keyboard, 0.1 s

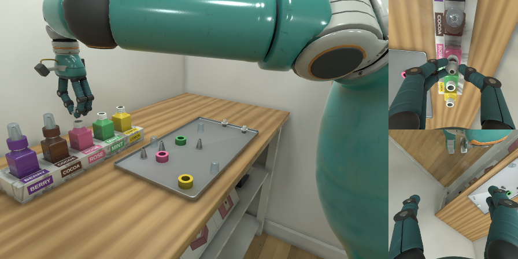R 414 8 702, 0 100 0, -95 0 -31, 126, tips 0 -75 146, 12 74 147, -12 74 147. L -314 218 625, 0 100 0, -87 0 49, 18, tips 0 18 145, 12 -17 146, -12 -17 146. Base. Camera 1170, 1 39 92, 100 -3 0

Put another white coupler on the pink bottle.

L> a1 f2 w1 x15
